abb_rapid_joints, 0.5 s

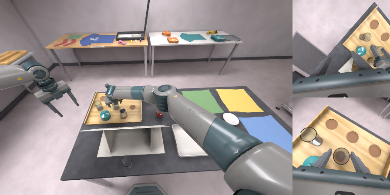R joints 73 -14 -102 50 -121 55 -129, 741 216 55, 41 19 -89, 43 -90 0, 78. L joints 103 66 -111 107 -88 78 -91, 567 424 227, 0 0 -100, 77 -64 0, 86. Torso joints 853. Base. Camera 155 -15 730, 69 -3 -72, -5 -100 -1
T_ROB_R: MoveAbsJ [72.8,-13.6,-101.9,49.9,-121.0,54.5,-129.0], vmax, fine, tool0;
T_ROB_R: g_MoveTo 78.3;
T_ROB_L: MoveAbsJ [102.5,66.2,-111.1,106.6,-88.1,78.2,-90.5], vmax, fine, tool0;
T_ROB_L: g_MoveTo 85.9;
Set_torso [853.4];
Set_base [0.0,0.0,0.0];

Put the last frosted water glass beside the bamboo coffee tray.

T_ROB_R: MoveAbsJ [79.1,-9.0,-100.3,63.8,-120.2,61.7,-122.4], vmax, fine, tool0;
T_ROB_L: MoveAbsJ [102.5,66.2,-111.1,106.7,-88.2,78.2,-90.5], vmax, fine, tool0;
Set_base [0.2,0.1,0.0];
